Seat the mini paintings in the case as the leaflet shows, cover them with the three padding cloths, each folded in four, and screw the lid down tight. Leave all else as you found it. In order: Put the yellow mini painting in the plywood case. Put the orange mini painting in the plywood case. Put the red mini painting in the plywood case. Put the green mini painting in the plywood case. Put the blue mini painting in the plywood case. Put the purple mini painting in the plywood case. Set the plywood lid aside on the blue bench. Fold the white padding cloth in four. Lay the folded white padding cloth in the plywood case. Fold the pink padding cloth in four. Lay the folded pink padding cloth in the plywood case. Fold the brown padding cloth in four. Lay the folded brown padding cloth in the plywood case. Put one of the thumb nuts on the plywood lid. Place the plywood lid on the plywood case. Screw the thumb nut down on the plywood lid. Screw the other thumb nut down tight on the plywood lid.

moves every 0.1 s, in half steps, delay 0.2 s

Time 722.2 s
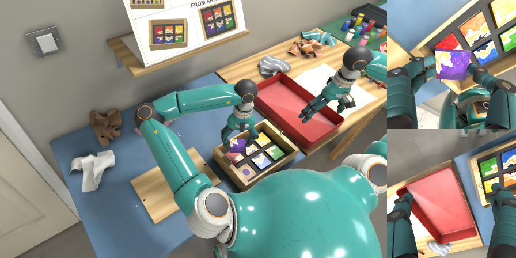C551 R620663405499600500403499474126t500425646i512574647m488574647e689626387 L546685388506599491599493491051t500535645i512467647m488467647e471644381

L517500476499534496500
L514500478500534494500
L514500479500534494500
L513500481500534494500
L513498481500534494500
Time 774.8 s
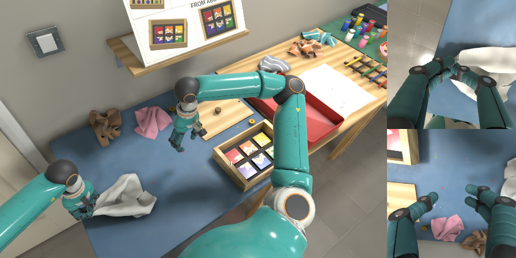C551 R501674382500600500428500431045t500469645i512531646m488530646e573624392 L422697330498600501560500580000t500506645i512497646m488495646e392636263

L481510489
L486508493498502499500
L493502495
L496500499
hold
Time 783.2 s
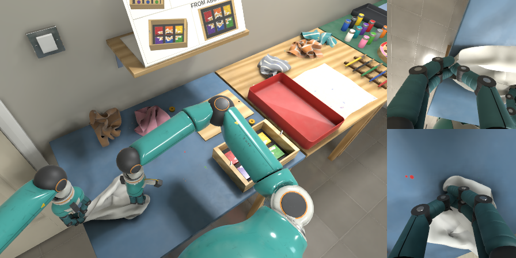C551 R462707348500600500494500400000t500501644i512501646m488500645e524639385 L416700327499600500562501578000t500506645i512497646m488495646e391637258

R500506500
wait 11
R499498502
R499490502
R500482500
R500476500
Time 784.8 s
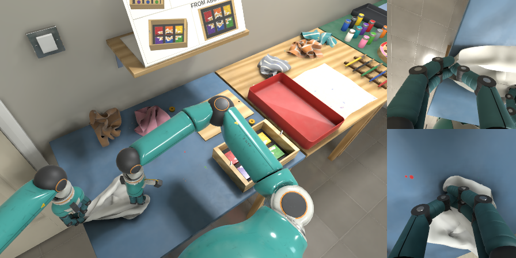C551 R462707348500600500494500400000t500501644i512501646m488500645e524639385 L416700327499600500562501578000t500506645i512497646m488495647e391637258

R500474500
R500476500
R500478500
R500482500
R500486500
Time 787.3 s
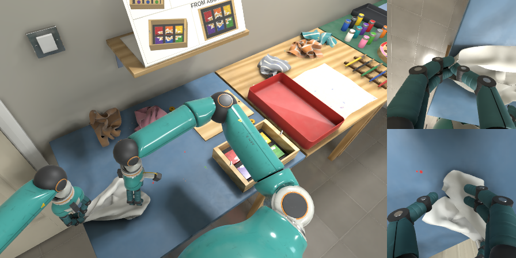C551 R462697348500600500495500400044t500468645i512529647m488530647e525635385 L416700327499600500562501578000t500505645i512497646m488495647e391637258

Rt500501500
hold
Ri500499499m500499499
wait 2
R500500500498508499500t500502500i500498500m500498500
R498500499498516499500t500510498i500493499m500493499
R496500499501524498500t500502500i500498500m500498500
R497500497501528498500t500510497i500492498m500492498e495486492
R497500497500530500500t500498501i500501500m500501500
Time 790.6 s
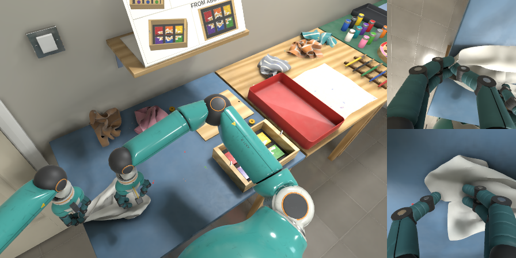C551 R458705346500600500417500444036t500473645i512526647m488526647e521634381 L416700327499600500562501578000t500505645i512497646m488495647e391637258

R502510501
R500500500
hold
R500500500
hold
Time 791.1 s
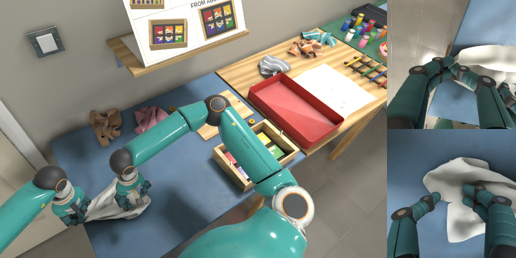C551 R458706346500600500417500444036t500473645i512526647m488526646e521635381 L416700327499600500562501578000t500505645i512497646m488495647e391637258

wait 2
R502502501t500505500i500495500m500495500
R502504501
Ri500495500m500495500
R500504500t500505500i500495500m500495500
Ri500495500m500495500
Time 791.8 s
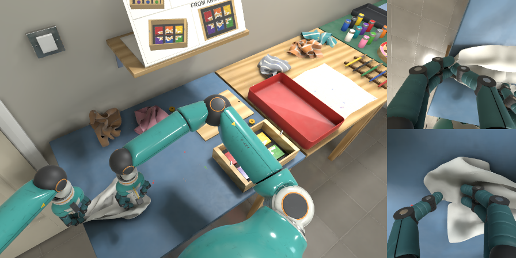C551 R458706346500600499417500444029t500477645i512522647m488523647e521635382 L416700327499600500562501578000t500505645i512497646m488495646e391637258

R500504500t500504500i500495500m500495500
R500506500t500504500i500495500m500495500
Rt500504500i500495500m500495500
Rt500504500i500494500
R502504501501502498500t500504500m500496500
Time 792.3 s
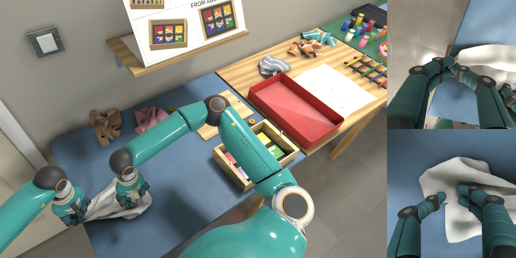C551 R458706346500600499417500444017t500483645i512516647m488518646e521635381 L416700327499600500562501578000t500505645i512497646m488495646e391637258

Rt500504500i500494499m500496500
R501506503t500504500i500494499m500496500
Rt500504500i500494500m500496500
Rt500504500m500496500
Rt500504500i500495500
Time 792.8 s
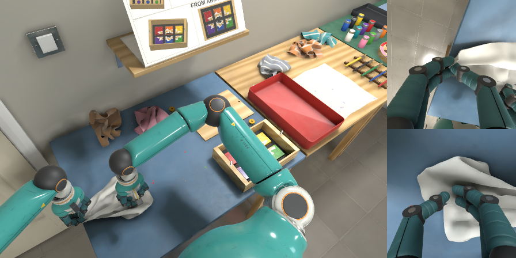C551 R458706346500600500417500444005t500489645i512508646m488513646e520635381 L416700327499600500562501578000t500505645i512497646m488496646e391637258

Rt500504500i500495500m500496500
Rt500505500i500495500
Rt500505500m500501501
R502506501t500506499m500501500
Rt500508496i500492496m500494498
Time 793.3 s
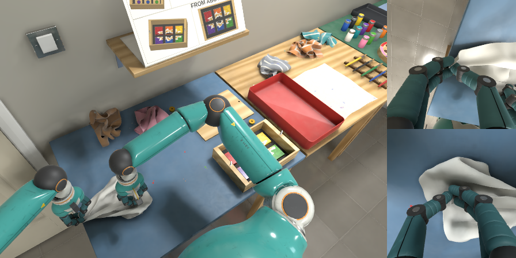C551 R458706346500600500417500444000t500493646i512503647m488511646e520635381 L417700327499600500562501578000t500505645i512497646m488496646e391637258

R502506501t500516491i500485493m500486495
Rt500523485i500479488m500480491
Ri500480489
hold
hold
hold
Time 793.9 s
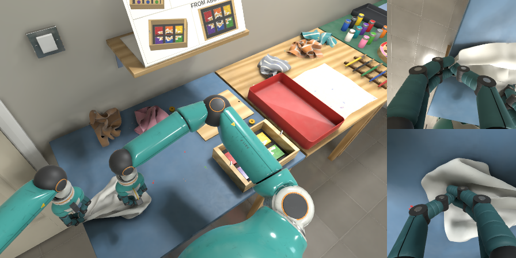C551 R458706346500600500417500444000t500498644i512500646m488508645e520635381 L416700327499600500562501578000t500505645i512497646m488496646e391637258

hold
hold
hold
hold
hold
hold
R501506503
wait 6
R502500501
R502494501
R500488500500500500500
R497484501m500491495
R500486500t500516490
R500488500
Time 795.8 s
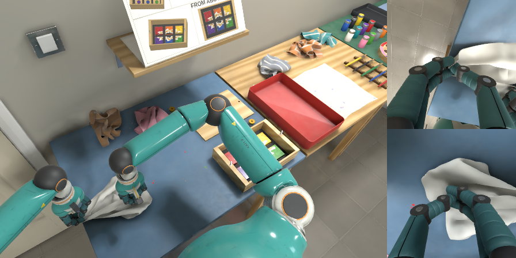C551 R458705346500600500417500444000t500502642i512499646m488501643e521635381 L416700327499600500562501578000t500505645i512497646m488496646e391637258

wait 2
R500500500
hold
R500498500 L502498501
R505492504 L506492502500494500500
R510484508 L511484506500488500500
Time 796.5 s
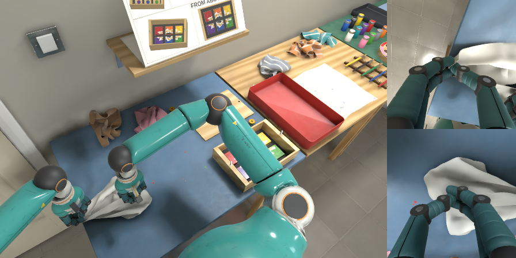C551 R458703346500600500417500444000t500501642i512499646m488501643e521633381 L416700327499600500562501578000t500505645i512497646m488495646e391637258

R513476511 L516476508500484500500
R515470516 L520470509500482500500
R517466517 L521468512500480500500
R518464515 L523466513500478500500
R518466515e522478504 L523466513500476500500
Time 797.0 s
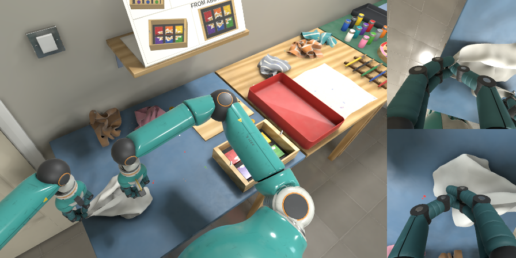C551 R461696349500600500417500444000t500502642i512499646m488501643e525631383 L420694329499600500551500586000t500505645i512496646m488496646e392636260

R517466517m500491496 L523466513500476500500
R515466516 L522466510500478500500
R516468514 L521468512501480498500
R515472512 L518472509499482497500
R513476511t500517489 L516476508498486499500
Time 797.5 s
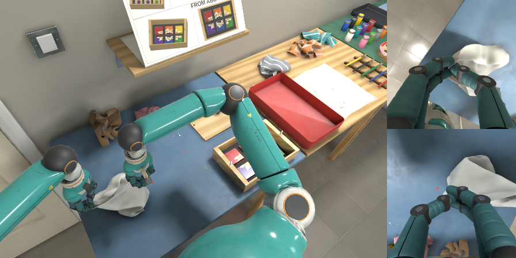C551 R466687353500600500417500444000t500501642i512499646m488501643e531626385 L427684332500600500531500595000t500505645i512496646m488496647e394632265

R509480510 L512482507500488500500
R506486506t500506497i500495496m500499500 L509486505500490500500
R503492503t500505497m500499500 L506492502500494500500
Rt500506497m500499500 L502498501
Rm500499499
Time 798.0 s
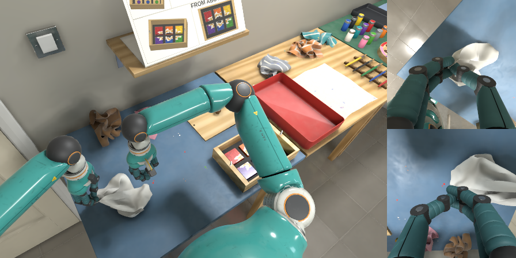C551 R469681356500600500417500444000t500501643i512501646m488501644e536624385 L430679334500600500519500598000t500505645i512496646m488496647e396629269

Rt500502498i500496498m500502500
Rt500497501i500500499m500505502
Rt500495501i500501500m500507502 L500500500
R502500501500498500500i500501500
R509500503499492502500t500488503i500509502m500513503 L503492503502502501500
R517498506498484506500t500478503i500517502m500524504 L506484506502504501500
R523496508495478509500t500468503i500530502m500528503 L510480508504506501500
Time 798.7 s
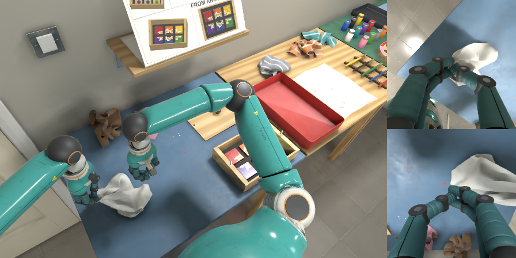C551 R469681356500600500418500443000t500500642i512503646m488504644e536624386 L430679334500600500519500598000t500505645i512496646m488496647e396629269

R526494511494474511500t500473500i500525500m500521500e546506519 L512476509504508501500
R528494512496470511500i500517499e551506518 L514472509504510501500
R530494511496468511500t500493499e553512519 L513470511506512502500
R530496511495468513500t500499500m500501500e553516517 L513468511505512504500e511480506
R528496512495468515500i500501500e554516515 L514466509505510504500
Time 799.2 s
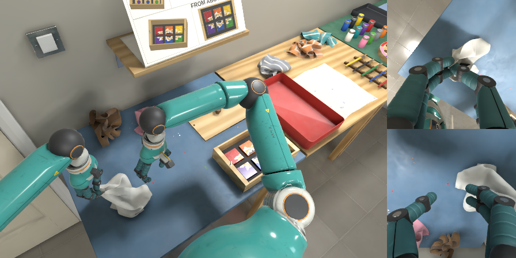C551 R476680358491599495434491425051t500465645i512532647m488533647e547626390 L434672337499600504527497596000t500505645i512496646m488495647e397626271

R524496511495470515500 L514466509506510502500
R522496510496470516500i500499500 L511466510506512502500
R520498509498470516500t500501501m500499500 L510466508507512505500
R518498509498470516500 L508464507507512505500
R516500510498470516500 L506464506507512505500
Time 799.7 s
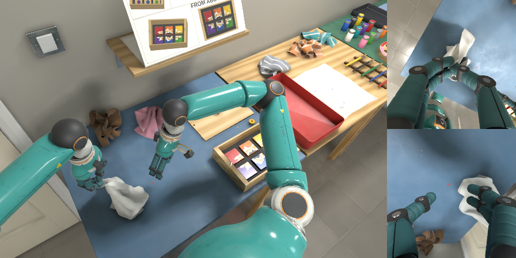C551 R483679361479597487462480410052t500465645i512534647m488534647e561630394 L437663340497600509537493593000t500505645i512497646m488495647e400622273

R514500509498470518500 L506462506507512505500
R512500509499472521500 L507462505507514505500
R512502509500472519500 L507464505507514505500
R512502509500472519500e541514498 L505464504507512505500
R512500509501474522500 L504464506507512505500
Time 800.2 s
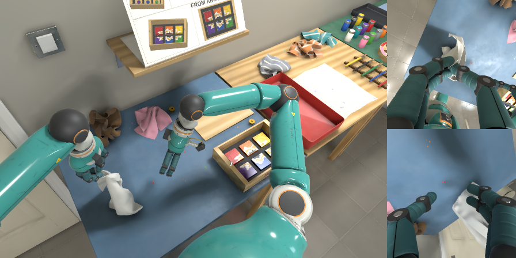C551 R486679363467592479493475403051t500466646i512534647m488533647e574636396 L439652341494598516549489587000t500505645i512497646m488495647e402618274

R512500509502474524500 L505464504506512506500
R510500508502474524500 L505462504508512507500
R510502508502476524500 L505462504508512507500
R509502505502476524500 L503464503508512507500
R509502505503476527500 L503464503508512507500e508484495
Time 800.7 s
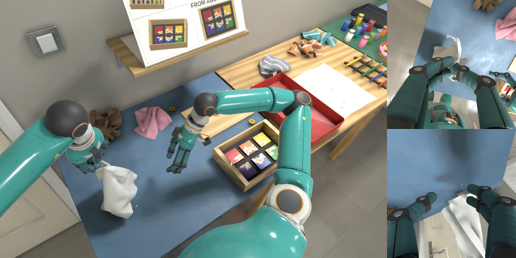C551 R489679365455584470523478405051t500466646i512533647m488533647e586641395 L440642343491597524559486580000t500505645i512497646m488495647e404615274

R507500505503478527500 L501468503506512506500e508484495
R507500505504480525500 L502470501506512506500
R505502504504482525500 L502472501506510506500
R503502503503484522500 L501476503505508504500
R503502503503486520500 L501478503505506504500
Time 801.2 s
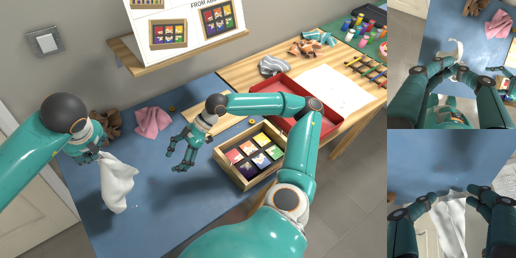C551 R491679366443573462546490412051t500466646i512533647m488533647e596645393 L441633344488594532569485571000t500505645i512497646m488495647e406611273

R501500503503490516500 L500482500505506504500
R502500501502492511500 L500486500503506503500
R500500500502496507500
L500498500
hold
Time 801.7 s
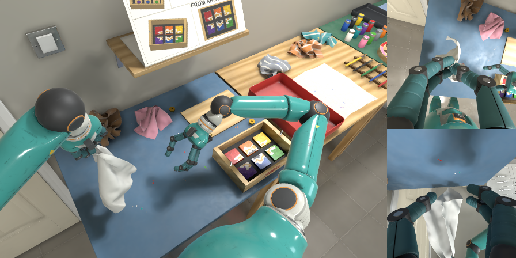C551 R491679366437565458556500417051t500466646i512533647m488533647e601648391 L441628344486592536573485567000t500505645i512497646m488495647e407610273

hold
hold
hold
hold
hold
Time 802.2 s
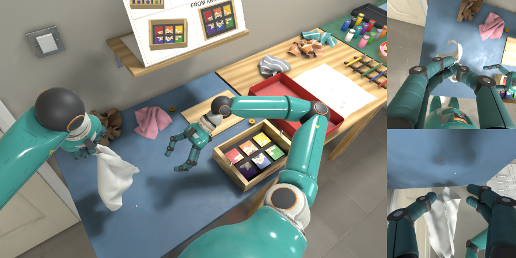C551 R491679366437565458556501417051t500466646i512533647m488533647e602648391 L441628344486592536573485567000t500505645i512497646m488495647e407610273

hold
hold
hold
hold
hold
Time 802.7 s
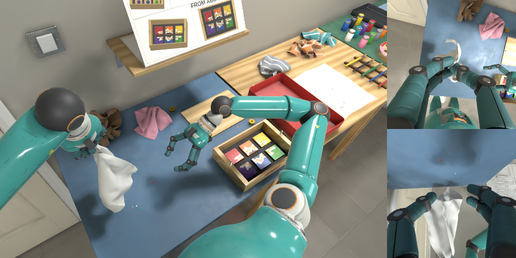C551 R491679366437565458556501417051t500466646i512533647m488533647e602648391 L441628344486592536573485567000t500505645i512497646m488495647e407610273

hold
hold
hold
hold
hold
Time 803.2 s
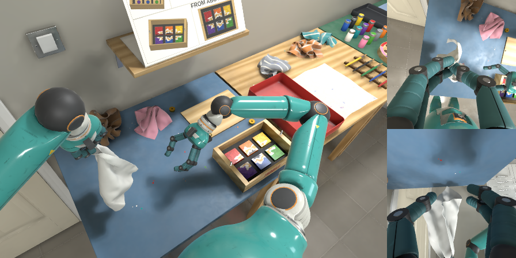C551 R491679366437565458556501417051t500466646i512533647m488533647e602648391 L441628344486592536573485567000t500505645i512497646m488495647e407610273

hold
hold
hold
hold
hold
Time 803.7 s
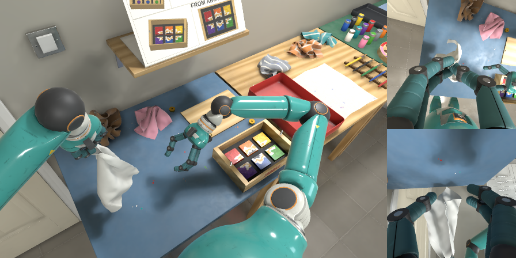C551 R491679366437565458556501417051t500466646i512533647m488533647e602648391 L441628344486592536573485567000t500505645i512497646m488495647e407610273

hold
hold
hold
hold
hold
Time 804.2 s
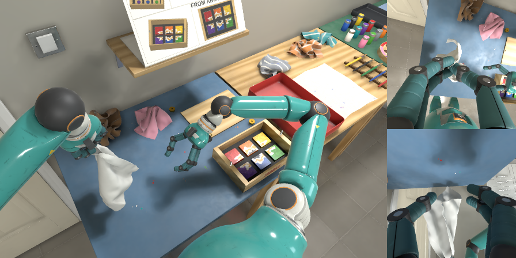C551 R491679366437565458556501417051t500466646i512533647m488533647e602648391 L441628344486592536573485567000t500505645i512497646m488495647e407610273

hold
hold
hold
hold
hold
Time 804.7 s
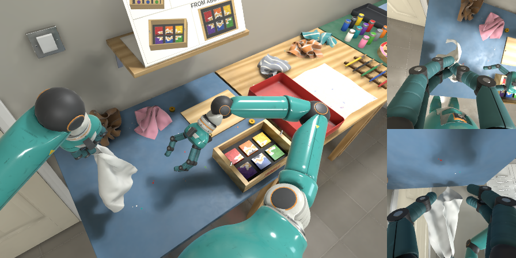C551 R491679366437565458556501417051t500466646i512533647m488533647e602648391 L441628344486592536573485567000t500505645i512497646m488495647e407610273

hold
hold
hold
hold
R486498497497500503500t500505500i500495500m500495500e488496504
R472494496495498507500
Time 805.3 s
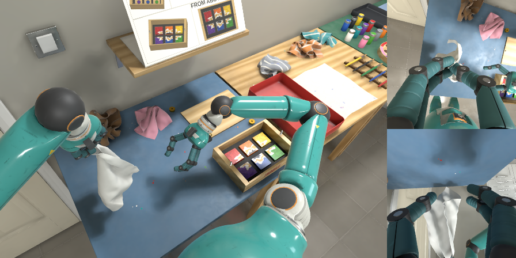C551 R491679366437565458556501417051t500466646i512533647m488533647e602648391 L441628344486592536573485567000t500505645i512497646m488495647e407610273

R461490496495498509500t500506500i500495500m500495500
R453488494493500508500t500503499i500497499m500497499
R448488490493502508500t500510497i500492498m500492498
R445490487495502509500t500504499i500497499m500497499
R446494478495500507500t500507498i500495499m500495499
